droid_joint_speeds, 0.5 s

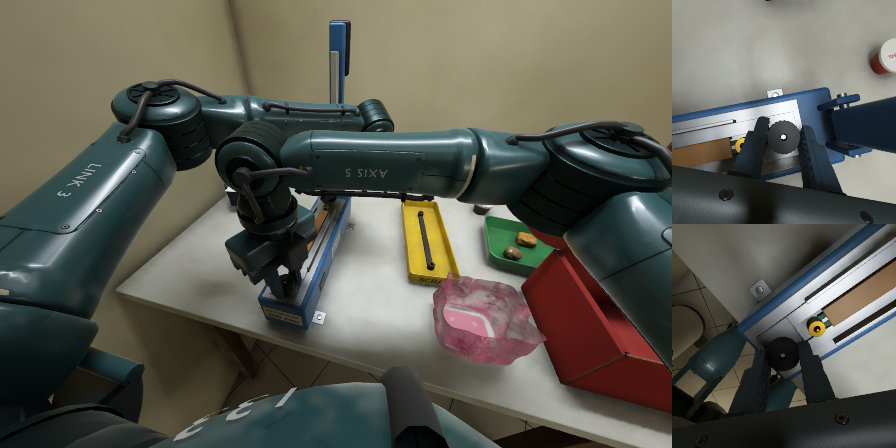R joints 101 -12 -87 89 -79 91 -143, 300 152 97, -1 0 -100, 91 -42 -1, 27. L joints 105 17 -105 75 83 -99 121, 566 152 98, 18 43 -88, 91 -41 -1, 29. Torso joints 245. Base. Head 14 40. Camera 112 21 402, 74 19 -65, 25 -97 0

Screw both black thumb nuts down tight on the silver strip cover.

[0.12, -0.01, -0.10, 0.00, 0.13, -0.12, 1.45, 0.79, 0.04, 0.44, 0.05, 0.65, -0.27, 0.55, -1.12, 0.80, 0.000, 0.000, 0.000, 0.000, 0.00, 0.00]
